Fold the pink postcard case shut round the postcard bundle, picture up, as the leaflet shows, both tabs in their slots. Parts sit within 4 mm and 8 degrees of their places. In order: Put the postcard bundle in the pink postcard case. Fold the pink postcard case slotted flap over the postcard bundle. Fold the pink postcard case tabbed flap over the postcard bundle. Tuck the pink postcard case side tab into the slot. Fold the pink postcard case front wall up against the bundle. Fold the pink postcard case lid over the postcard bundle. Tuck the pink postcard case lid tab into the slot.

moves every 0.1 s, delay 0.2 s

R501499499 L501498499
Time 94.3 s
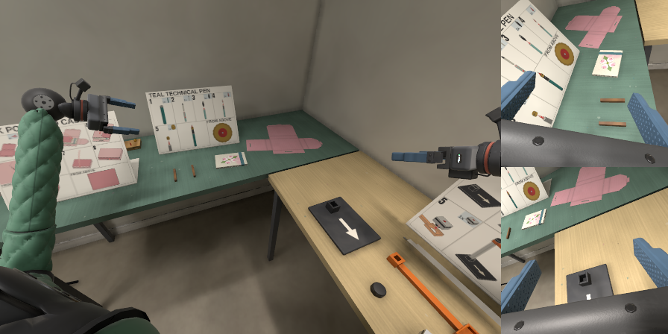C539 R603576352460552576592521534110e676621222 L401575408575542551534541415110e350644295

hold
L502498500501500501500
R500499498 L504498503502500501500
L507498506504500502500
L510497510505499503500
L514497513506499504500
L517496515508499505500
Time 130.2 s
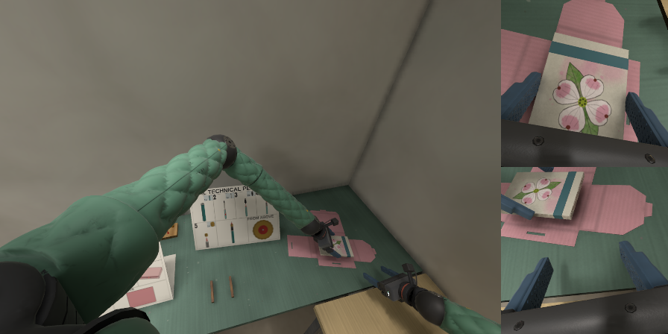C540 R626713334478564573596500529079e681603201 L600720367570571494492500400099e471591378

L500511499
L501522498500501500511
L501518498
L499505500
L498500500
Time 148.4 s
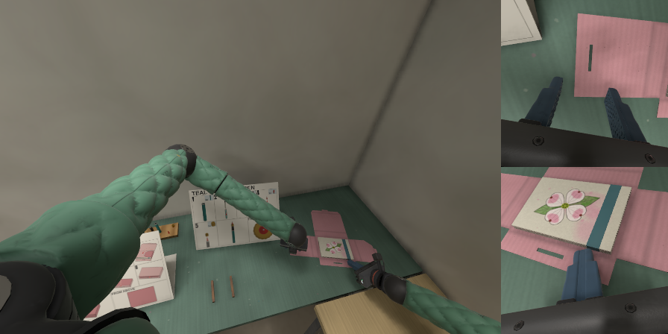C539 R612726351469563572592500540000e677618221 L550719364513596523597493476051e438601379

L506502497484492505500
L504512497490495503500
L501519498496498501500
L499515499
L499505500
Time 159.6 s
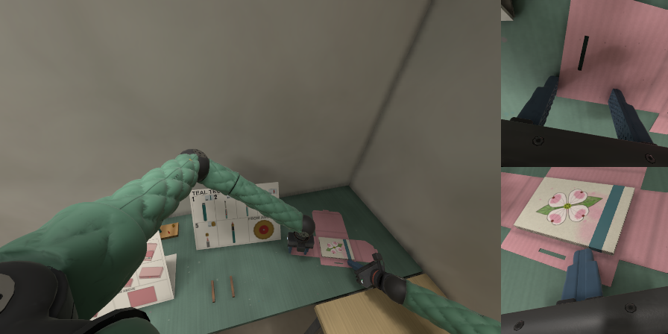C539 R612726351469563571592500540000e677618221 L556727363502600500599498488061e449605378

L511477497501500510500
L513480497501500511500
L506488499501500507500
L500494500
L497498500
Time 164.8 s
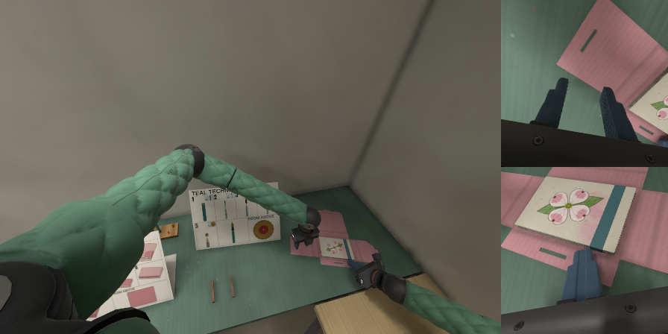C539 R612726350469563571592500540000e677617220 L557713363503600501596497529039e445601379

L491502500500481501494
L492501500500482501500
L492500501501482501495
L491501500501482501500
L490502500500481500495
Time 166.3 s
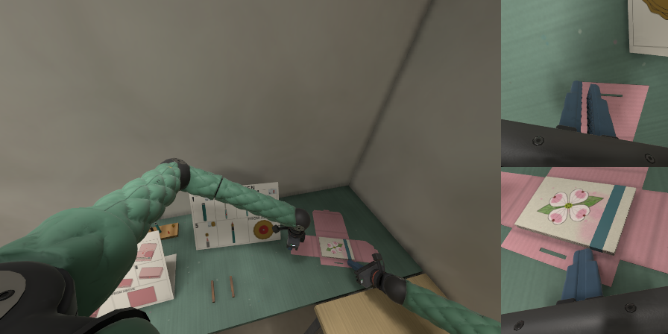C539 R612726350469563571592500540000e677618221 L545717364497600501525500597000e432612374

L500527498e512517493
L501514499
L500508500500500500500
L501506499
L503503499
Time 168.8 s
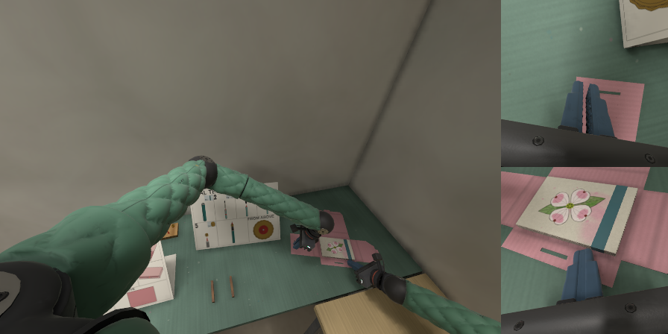C539 R612726350469563572592500540000e676618221 L551714364467594507526502597010e455610375

L501502500496518496506
L501501501497518496500e500494503
L501501501497519496505
L501501500497518497500
L501501500496518497505
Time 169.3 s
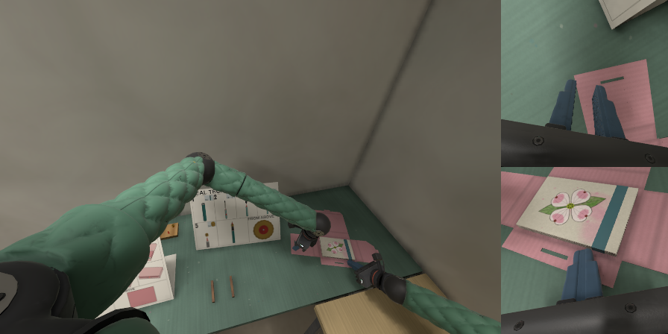C539 R612726350469563572592500540000e677617221 L552715364476597511556505582026e453607376

L501501500496518497500
L500502500497518496505
L500502500497518496500
L501501500497518496505e499495502
L502500500496518496500
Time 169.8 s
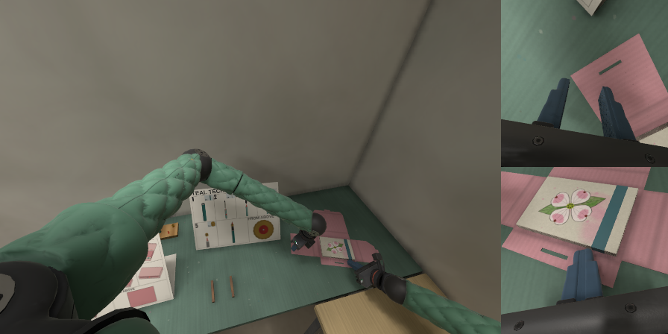C539 R612726350469563572592500540000e677617221 L553717364486598511581505559036e450605378

L501501500496518497505
L500502499497518497500
L500501499497518496505
L501501500496518496500
L501501500496518497506
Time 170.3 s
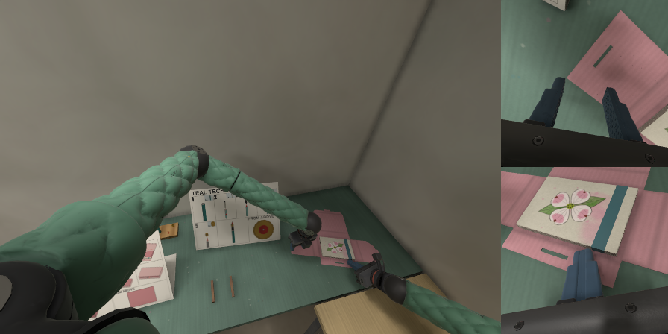C539 R612726350469563572592500540000e677617221 L554718364495600508596503529051e448602379

L501501499497518496500
L501502499497517496503e501497501
L501511499497515497500
L501519499498513498500
L500516499
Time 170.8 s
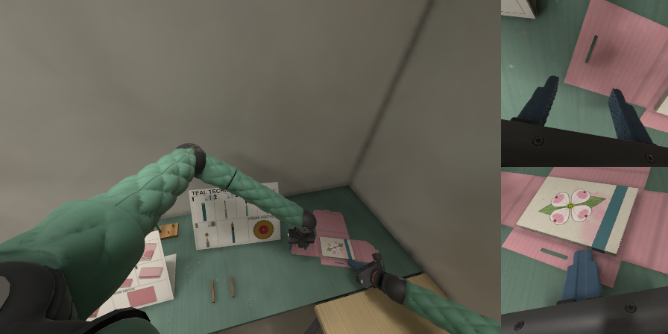C539 R612726350469563571592500540000e677617220 L555719364503600502600498497060e446600379

L500504500499502499500
hold
hold
hold
hold
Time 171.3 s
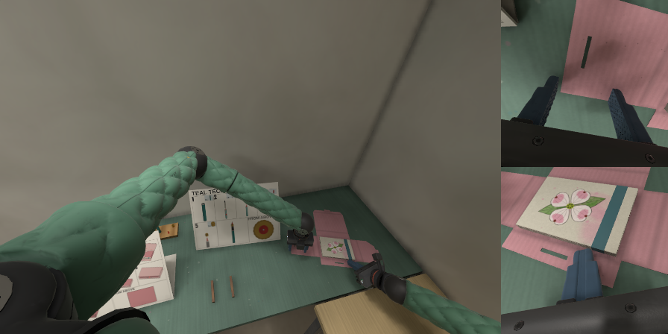C539 R612726350469563572592500540000e677617220 L555725364504600500599496488060e446603379

L499504499500501500500
L499509499
L500510498
L501507499
L503504499
L506504499
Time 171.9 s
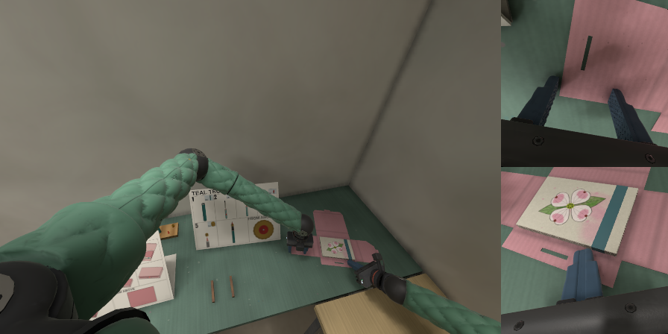C539 R612726350469563571592500540000e677617220 L555728364504600499599496487061e447605378

hold
L505502499500500498500
L503493499501500500500
L505483499501500503500
L507475498501500507500
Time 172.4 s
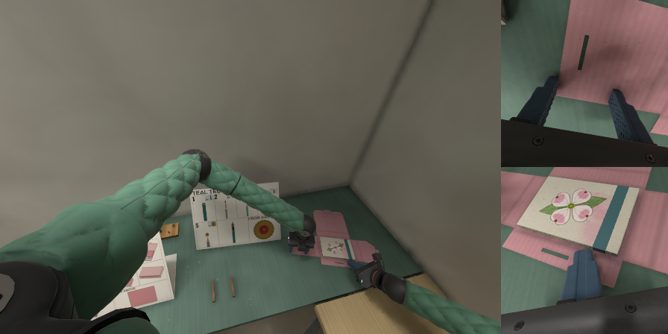C539 R612726351469563571592500540000e677618221 L557728364502600500599498487061e450605378

L510474497501500510500e531483503
L513476497501500511500
L511479498502500511500
L505488499501500507500
L500494500
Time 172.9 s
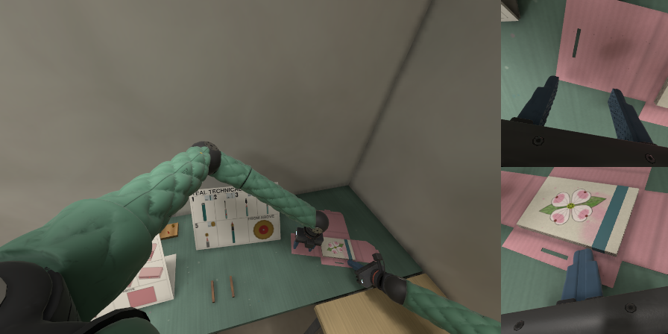C539 R612726350469563572592500540000e677617220 L560718363487599502598513487060e461597379

hold
hold
L492508501499500492500
L485518502498500485500
L481528502498500484500
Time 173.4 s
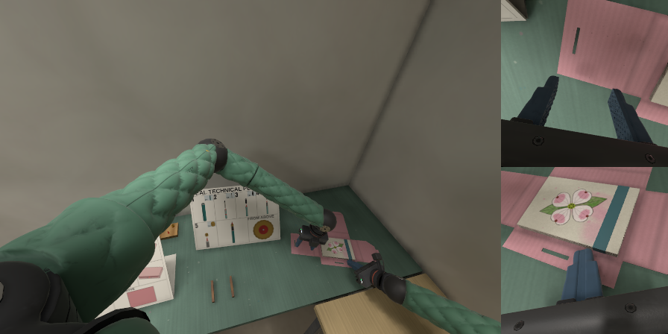C539 R611726350469563571592500540000e677617221 L561715363481598503597519487060e464596379

L487530502499500486500
L493525500499500492500
L499515500
L505506499
L507506499e510504498
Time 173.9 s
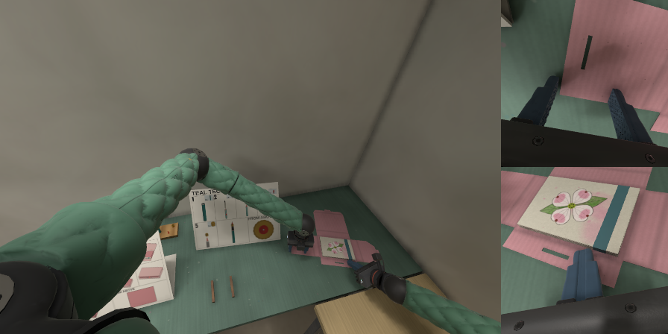C539 R612726350469563571592500540000e677617220 L556728364503600500599497487060e448605378

L507506499
L505505499
L503496499
L503488499
L503487499
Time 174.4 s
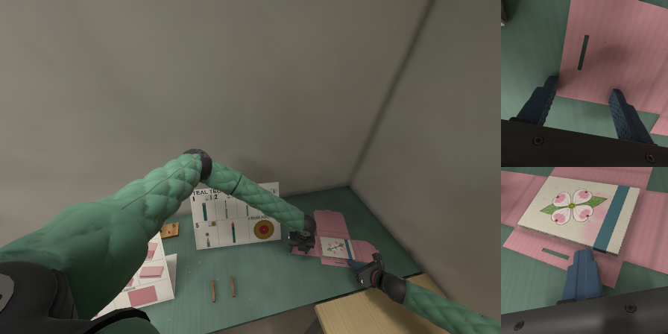C539 R612726351469563572592500540000e677618222 L557728365502600500599498487062e451605378

hold
L502496498
L502497498500500498500
hold
L502498498
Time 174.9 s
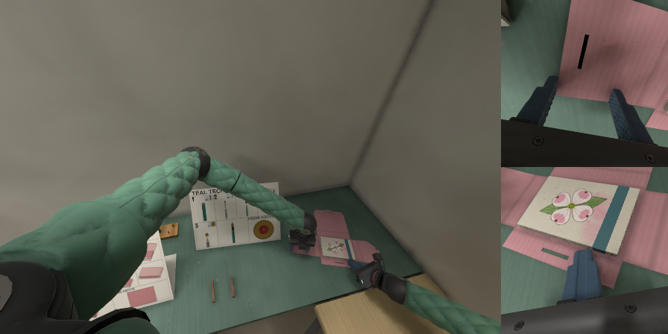C539 R612726350469563571592500540000e677617220 L557725364503600500599497487062e449603378

L503494498
L504491498
L503492498
hold
hold
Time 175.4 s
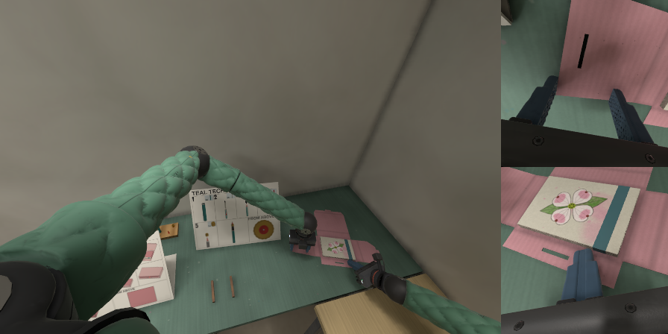C539 R612726350469563571592500540000e677617220 L557723364503600500599497487062e449602379

hold
L503494499
L504491499
L504492499
hold
hold
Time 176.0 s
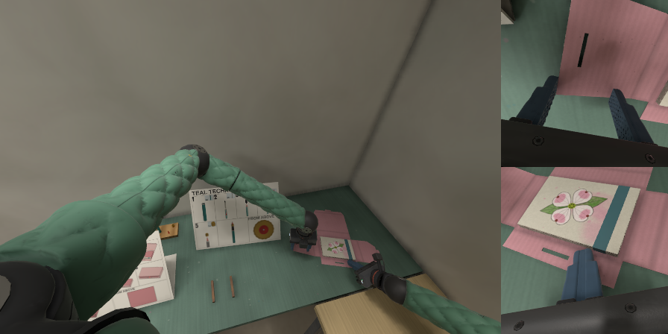C539 R612726350469563571592500540000e677617220 L558721364503600500599497487062e449601379

hold
L504495499
L505491498
hold
L503497499
hold
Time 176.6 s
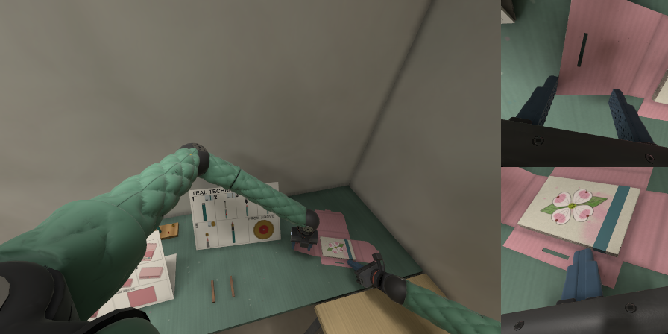C539 R612726350469563571592500540000e677617220 L559719364503600500599497487062e449600380

hold
L503495498
L503490499
L502491499
hold
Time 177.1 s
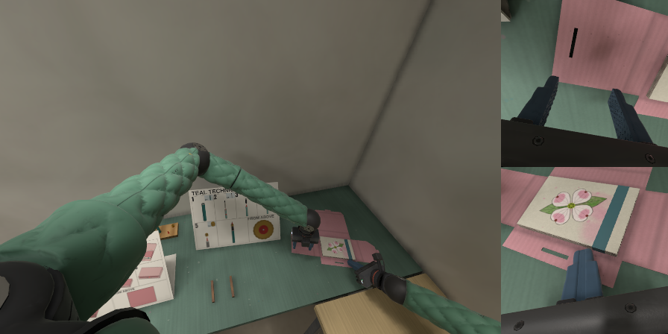C539 R612726350469563572592500540000e677617220 L560718364504600500599496487060e449600380

hold
hold
L487498501507504499478
L476496502514507499460e489488504
L470495502517508498460e486488504
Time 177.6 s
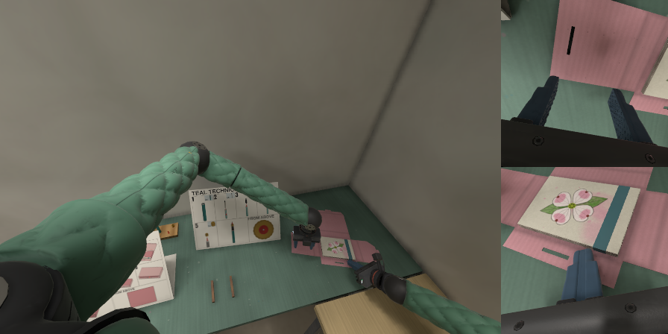C539 R612726350469563571592500540000e677617220 L560716364504600500599496487060e449599380

L472495502518509498460
L476498502517509497500
L481499503517509496460
L488503503517509495463
L494505504516509494500
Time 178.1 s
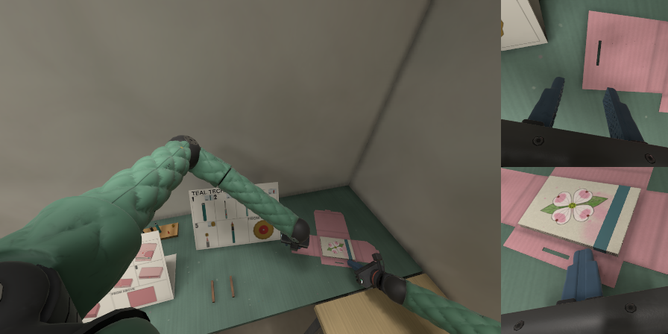C539 R612726350469563571592500540000e677617221 L548714365510596527596498471037e441594382

L498506503516509493500
L499507504516509492500
L500507503515510492500
L501507503515510492500e487524490
L501506504515510493500e481531486
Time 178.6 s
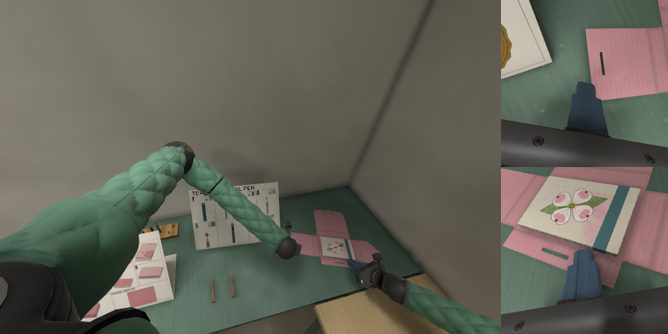C539 R612726351469563572592500540000e677617221 L545717367527582550590498456000e435600380

L500507502515509493500
L500503501509506495500
hold
L500499501501500499500
L499499500
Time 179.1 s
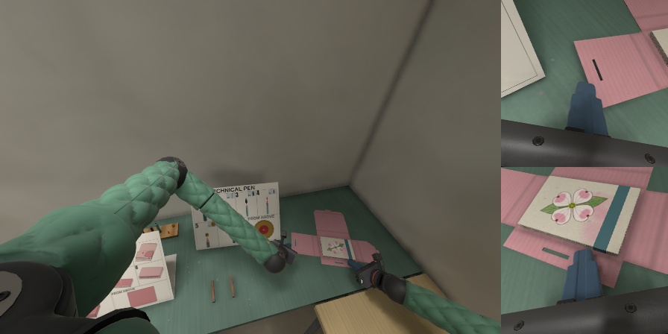C539 R612726351469563571592500540000e677618221 L546721368545565562581500442000e428611375

hold
hold
hold
L501508499
L503515499
L503514499
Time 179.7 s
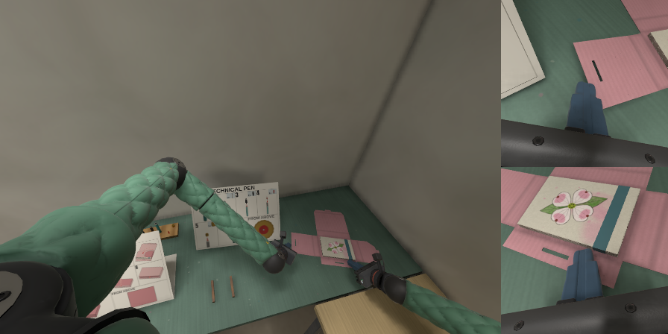C539 R612726351469563572592500540000e677618221 L546721369545564562581500441000e428611375

L502507499
L503502499
L504498499
L503492499
L504485499
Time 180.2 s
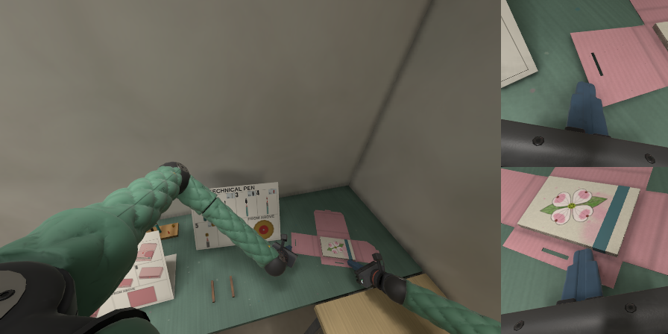C539 R612726351469563572592500540000e677618221 L548726369545564562581500442000e430615373

L506477499
L510472498e508484508
L520465497
L530462496
L540466494
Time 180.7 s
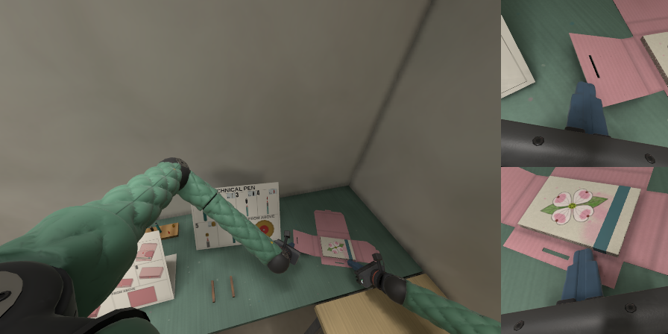C539 R612726351469563571592500540000e677618221 L550718368544564563581500442000e432610375

L547475493
L552487493e547500500
L553499493e551505496
L551508493
L545518493
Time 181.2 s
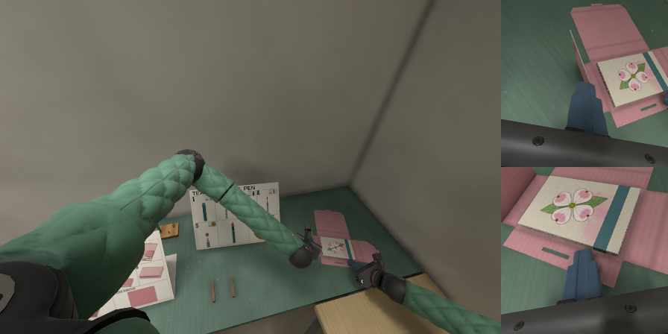C539 R612726351469563572592500540000e677618221 L571703366545564563581500442000e448606378

L535530494
L524535495
L512525497
L503509499
hold
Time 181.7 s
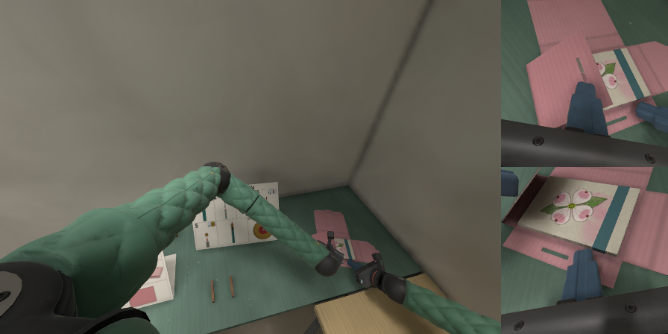C539 R611726351469563572592500540000e676618221 L592715363545564563581500442000e467616371

hold
L499499499
hold
hold
L499499499
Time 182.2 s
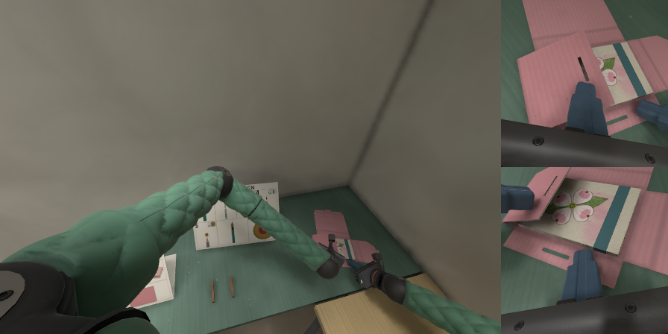C539 R611726351469563571592500540000e676618221 L593717363545564562581500442000e468617370

hold
L499499499
hold
L497499500500499500500
L484499501500494500500e496502500
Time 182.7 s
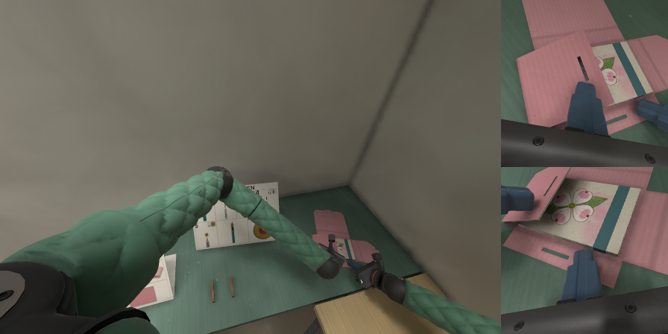C539 R611726351469563572592500540000e676618221 L593718362545564562581500442000e468617370

L469500502500488500500e488506500
L461500503500485500500
L462503504500486500500
L467513503500489500500
L474523502500491500500
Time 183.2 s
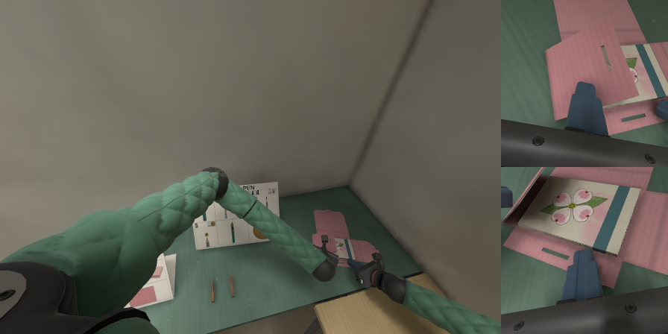C539 R611726351469563572592500540000e676617221 L583717363536564568589500454000e463619370

L486521501
L497513500
L504504499
L507501498
L506500498
